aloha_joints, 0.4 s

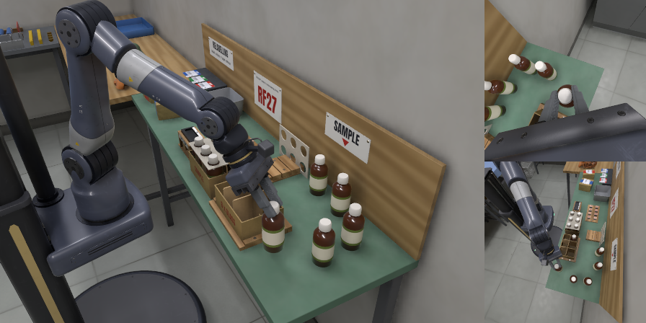R joints 64 22 90 1 36 -1, 293 -475 180, 24 -47 -85, -89 -46 0, 27. Torso joints 420. Camera -135 -970 726, 49 68 -55, 79 -61 -5
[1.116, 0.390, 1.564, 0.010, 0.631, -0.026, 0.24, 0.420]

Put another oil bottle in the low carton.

[1.026, 0.172, 1.657, 0.041, 0.759, -0.085, 0.00, 0.420]
